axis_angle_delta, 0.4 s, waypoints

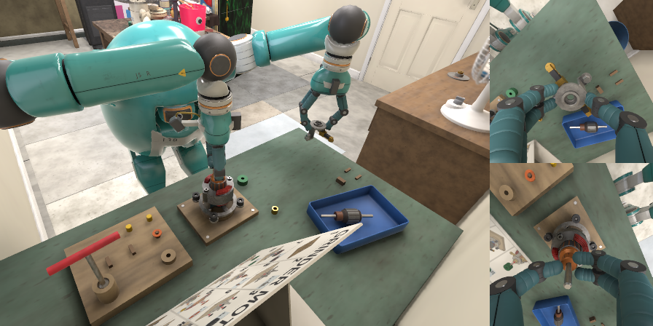R 472 -54 135, 2 2 -100, -91 40 -1, 12, tips 0 -19 130, 12 10 131, -12 11 131. L 462 248 158, 0 -1 -100, 57 82 -1, 35, tips 0 26 145, 12 -25 146, -12 -27 147. Base. Camera 854 -263 526, -62 45 -65, 54 84 7

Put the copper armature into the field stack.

right position: 0.0 0.0 -1.3; rotation: 0.63 -0.77 -0.12 0.1; gripper: 0.0; thumb: 0.0 1.0 -0.6; index: 0.0 -0.7 -0.5; middle: 0.0 -0.9 -0.5
left position: 0.0 0.0 0.0; gripper: 2.0; thumb: 0.0 -1.1 -0.4; index: 0.0 0.8 -0.2; middle: 0.0 0.9 -0.2
base: 0.0 0.0 0.0
